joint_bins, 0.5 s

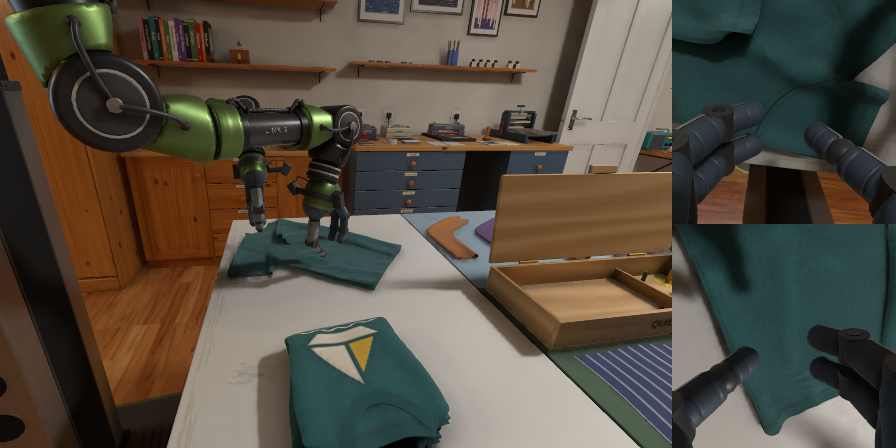R joints -22 6 84 -5 -112 -19, 466 -56 68, 21 22 -95, 74 60 30, 32, tips 0 -25 146, 12 23 147, -12 24 146. L joints -16 -19 108 43 -78 99, 333 65 81, 3 -8 -100, -1 -100 8, 26, tips 0 22 145, 12 -21 147, -12 -21 147. Torso joints 768. Base. Camera 283 -655 362, 29 88 -37, 95 -30 3

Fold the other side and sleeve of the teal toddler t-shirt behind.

147 147 96 102 129 93 64 128 128 128 128 128 128 128 128 128 79 138 115 116 141 146 63 128 129 128 128 127 128 128 125 128 128 128 128 128
